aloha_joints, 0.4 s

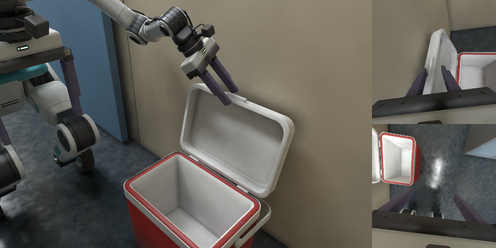R joints 86 17 -80 80 -95 98 -117, 505 -55 643, 0 0 -100, 0 -100 0, 128. L joints 29 38 -21 96 13 -88 29, 589 431 554, 50 38 -78, 29 -92 -26, 47. Torso joints 53. Camera 1034 -186 940, -60 59 -54, 70 71 -1
[0.511, 0.661, -0.370, 1.677, 0.231, -1.529, 0.512, 0.36, 1.503, 0.290, -1.392, 1.402, -1.663, 1.715, -2.040, 1.00, 0.053]

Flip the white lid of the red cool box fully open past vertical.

[0.536, 0.671, -0.348, 1.857, 0.253, -1.729, 0.533, 0.68, 1.503, 0.291, -1.392, 1.402, -1.663, 1.715, -2.040, 1.00, 0.053]
